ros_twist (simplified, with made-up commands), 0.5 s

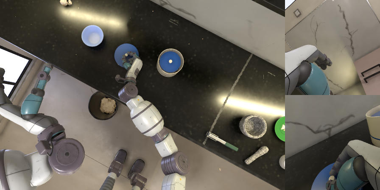R 805 373 29, 37 74 -56, 90 -44 0, 3, tips 22 42 153, 24 75 155, 9 54 87. L 516 463 662, 85 52 -6, 52 -85 10, 119, tips 21 13 152, 30 -130 154, 6 -130 154. Camera 589 143 1158, 5 3 -100, 48 -87 0

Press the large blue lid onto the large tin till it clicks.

right_twist: {linear: {x: 0.021, y: -0.074, z: 0.159}, angular: {x: 0.00, y: 0.00, z: 0.27}}
right_gripper: {position: 0.000}
right_thumb: {thumb_x: 0.000, thumb_y: -0.004, thumb_z: 0.000}
right_index: {index_x: -0.001, index_y: 0.000, index_z: 0.000}
right_middle: {middle_x: 0.000, middle_y: 0.001, middle_z: -0.010}
left_twist: {linear: {x: 0.000, y: 0.000, z: 0.000}, angular: {x: 0.00, y: 0.00, z: 0.00}}
left_gripper: {position: 0.119}
left_thumb: {thumb_x: 0.000, thumb_y: 0.000, thumb_z: 0.000}
left_index: {index_x: 0.000, index_y: 0.000, index_z: 0.000}
left_middle: {middle_x: 0.000, middle_y: 0.000, middle_z: 0.000}
